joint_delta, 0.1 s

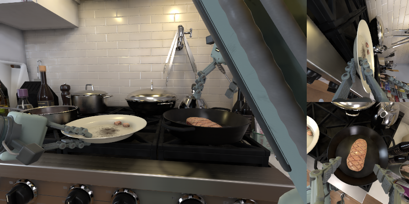R joints 157 -23 98 107 49 77 122, 377 -479 186, 43 -20 -88, -42 -91 0, 100. L joints 72 24 -51 108 -105 55 -84, 558 -142 73, 32 -88 -36, 13 -34 93, 12. Torso joints 228. Camera 141 -57 227, 78 -61 -14, -62 -79 0

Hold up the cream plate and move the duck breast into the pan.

R490497479493505521494500 L481506498508491485495488
